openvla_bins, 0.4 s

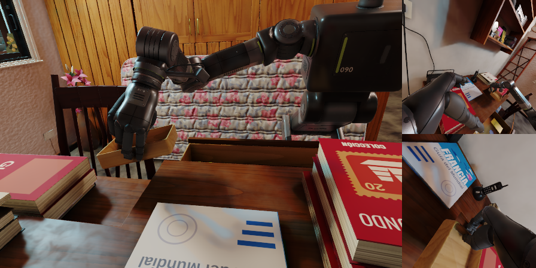R -134 40 484, -25 83 50, -12 49 -86, 0, tips 16 36 125, 23 50 125, 6 51 124, -10 43 56, -22 42 51. L 442 -250 339, -76 34 55, 49 -27 83, 96, tips 15 12 123, 21 -106 124, 4 -106 125, -13 -107 122, -28 -104 102. Camera 1024, -5 -91 -41

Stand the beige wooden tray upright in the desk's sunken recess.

73 140 127 133 120 164 0 128 128 128 128 128 128 128 128 128 128 128 128 128 128 128 128 128 128 128 128 128 255 128 128 128 128 128 128 128 128 128 128 128 128 128 128 128
